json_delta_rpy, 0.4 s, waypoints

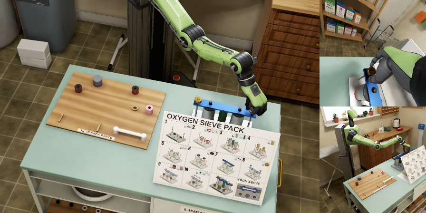R 756 -124 153, 0 0 -100, 100 7 0, 18, tips 8 24 125, 22 70 125, 7 44 70, -10 42 62. Base. Camera 1390 -1109 1500, -49 39 -78, 58 81 4

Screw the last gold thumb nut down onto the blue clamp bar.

{"arm": {"position": {"x": 0.1, "y": -0.6, "z": -0.1}, "grip": 0.00, "thumb": {"thumb_x": -3.9, "thumb_y": 16.6, "thumb_z": 0.2}, "index": {"index_x": 4.8, "index_y": -16.4, "index_z": -1.9}, "middle": {"middle_x": 0.0, "middle_y": 0.0, "middle_z": -0.8}, "ring": {"ring_x": 0.0, "ring_y": 0.0, "ring_z": 0.1}}, "base": {"forward": 0.1, "left": 0.0, "turn_left": 0.0}}
